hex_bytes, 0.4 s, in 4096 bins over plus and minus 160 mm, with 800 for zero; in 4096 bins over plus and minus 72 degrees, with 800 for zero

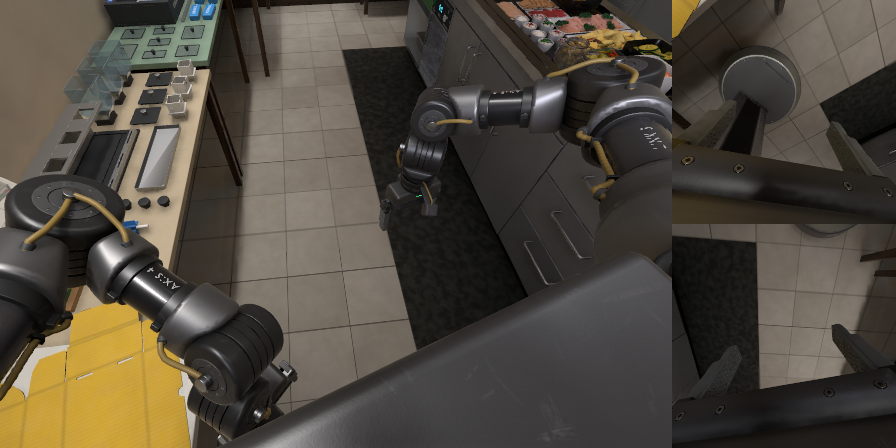R 170 630 467, 0 100 -1, -92 0 -40, 110. L -118 645 66, 4 100 5, 62 -7 78, 110. Base. Camera 801, 0 82 58, 100 0 0

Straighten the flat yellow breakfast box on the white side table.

8008008008008008000008008008008008008000007D67FF84B
